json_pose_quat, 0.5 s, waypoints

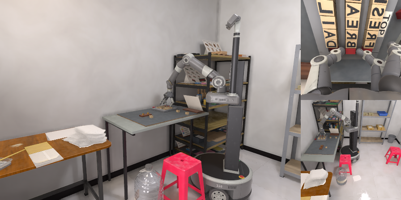R 630 -212 57, 6 -3 -100, 90 -42 7, 33, tips 0 -30 176, 30 109 168, 0 27 178, -30 111 168. Base. Camera 27 1887 491, 37 -91 -17, -93 -37 -1
{"arm": {"position": [0.630, -0.212, 0.057], "rotation": [0.028, 0.843, 0.537, 0.019], "gripper": 0.033, "thumb": [0.000, -0.030, 0.176], "index": [0.030, 0.109, 0.168], "middle": [0.000, 0.027, 0.178], "ring": [-0.030, 0.111, 0.168]}, "base": [0.000, 0.000, 0.000]}

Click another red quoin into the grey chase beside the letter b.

{"arm": {"position": [0.632, -0.214, 0.074], "rotation": [0.005, 0.843, 0.537, 0.002], "gripper": 0.035, "index": [0.030, 0.123, 0.159], "middle": [0.000, 0.028, 0.178], "ring": [-0.030, 0.120, 0.161]}}
